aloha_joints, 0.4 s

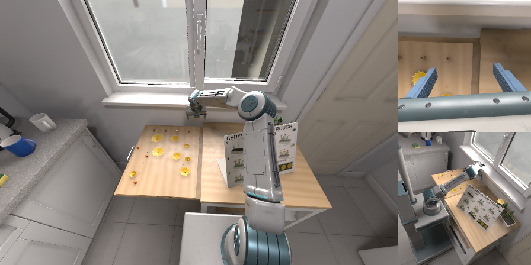R joints 8 58 48 76 -66 47 51, 739 209 160, 42 4 -91, 12 -99 1, 98. Torso joints 535. Base. Head 3 46. Camera 4 155 768, 70 3 -72, 5 -100 0
[0.134, 1.010, 0.840, 1.335, -1.146, 0.825, 0.886, 0.89, 0.535, 0.000, 0.000, 0.000, 0.049, 0.798]

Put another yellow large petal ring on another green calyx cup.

[-0.104, 1.099, 0.788, 1.223, -1.263, 0.806, 1.038, 0.89, 0.536, 0.000, 0.000, 0.000, 0.050, 0.798]
